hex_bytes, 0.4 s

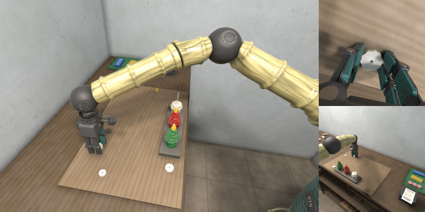R -218 576 438, 0 100 -1, -12 -1 -99, 39. Camera 607, 3 64 77, 100 -5 0

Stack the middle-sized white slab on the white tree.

9516EE632800800800B86
